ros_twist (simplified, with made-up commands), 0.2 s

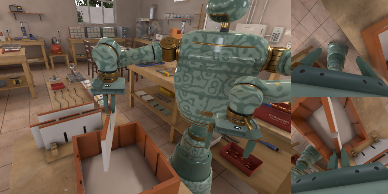R 429 -378 309, 1 -1 -100, 39 -92 1, 12. L 413 45 241, 0 0 -100, 1 -100 0, 110. Base. Camera 866 -113 616, -86 -25 -45, -30 95 4

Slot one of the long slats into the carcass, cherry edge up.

right_twist: {linear: {x: 0.037, y: 0.177, z: -0.003}, angular: {x: -0.02, y: 0.01, z: 0.70}}
right_gripper: {position: 0.000}
left_twist: {linear: {x: 0.000, y: 0.000, z: 0.000}, angular: {x: 0.00, y: 0.00, z: 0.00}}
left_gripper: {position: 0.110}
cmd_vel: {linear: {x: 0.000, y: 0.000}, angular: {z: 0.00}}
